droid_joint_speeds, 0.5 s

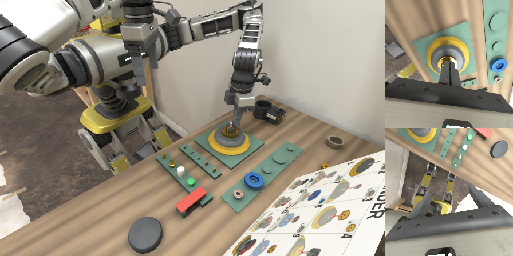R joints 118 24 -69 121 -51 102 -103, 229 -52 1072, 0 0 -100, 50 -87 0, 92. L joints 109 40 -110 111 100 -78 -64, 406 144 876, 0 0 -100, 74 -67 0, 2. Torso joints 320. Base. Camera 639 -371 1289, -50 60 -63, 78 63 -1

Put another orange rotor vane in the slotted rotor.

[0.00, 0.00, 0.00, 0.00, 0.00, 0.00, 0.00, 0.16, -0.02, -0.01, 0.00, -0.01, 0.00, 0.00, -0.01, 0.88, 0.000, 0.000, 0.000, 0.000]
